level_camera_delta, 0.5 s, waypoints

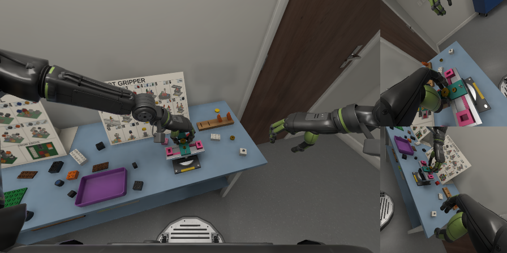R 300 361 243, 0 100 1, -77 0 64, 48, tips 15 16 124, 24 78 125, 7 78 126, -10 40 66, -21 39 59. L -30 452 319, 0 100 1, -94 0 -35, 28, tips 15 -25 125, 24 -68 125, 7 -69 125, -10 -40 64, -21 -40 57. Base. Head 0 49. Camera 1402, 0 75 66, 100 0 0

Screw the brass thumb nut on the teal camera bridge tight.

R499500500t500500500i500500500m500500500r500500500l501500500 L499501499501442500499t500500500i500500500m500500500r500500502l500501503 B500500500 E500500
